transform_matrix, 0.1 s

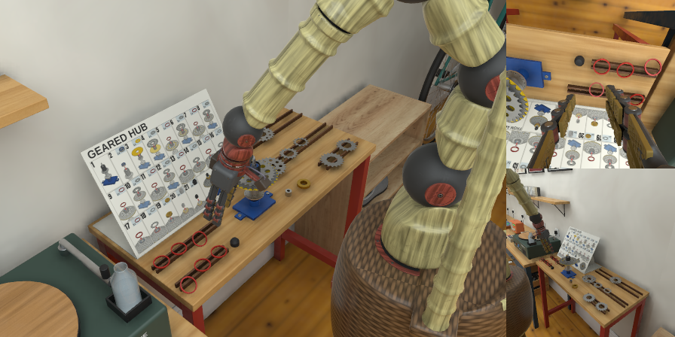R 483 61 147, 28 -10 -95, 11 99 -7, 49. Base. Camera 55 821 919, 33 -73 -60, -91 -41 -1
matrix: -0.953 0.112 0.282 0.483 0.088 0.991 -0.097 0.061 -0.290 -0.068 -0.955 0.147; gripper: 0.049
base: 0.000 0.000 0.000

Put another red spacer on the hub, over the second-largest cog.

matrix: -0.906 0.228 0.355 0.483 0.204 0.973 -0.105 0.109 -0.370 -0.023 -0.929 0.124; gripper: 0.048
